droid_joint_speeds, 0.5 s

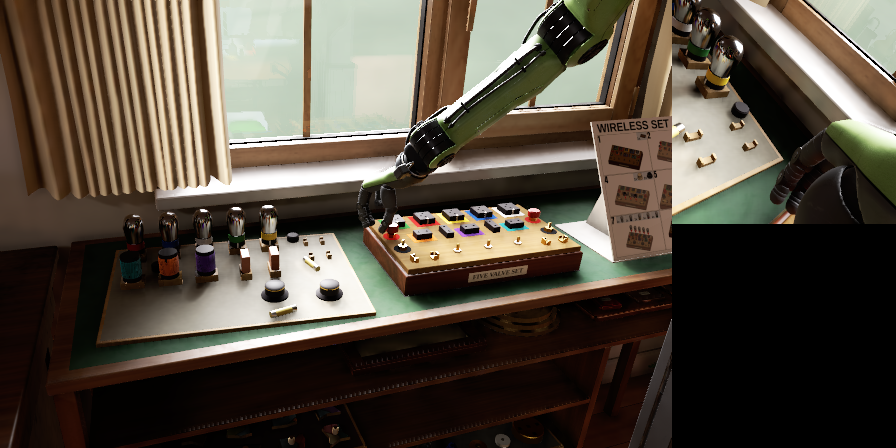R joints -28 45 69 -32 91, 222 -588 78, 1 -1 -100, 42 -91 2, 23, tips 18 30 124, 24 68 125, 6 69 125, -10 40 66. Torso joints 936. Base. Camera 652 376 569, -30 -85 -43, -95 32 3

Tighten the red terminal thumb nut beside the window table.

[0.00, 0.02, -0.05, 0.04, 0.01, 0.72, -0.005, -0.012, 0.001, 0.000, 0.000, 0.000, 0.000, 0.000, 0.000, 0.000, 0.000, 0.000, 0.000, 0.000, 0.000, 0.000]
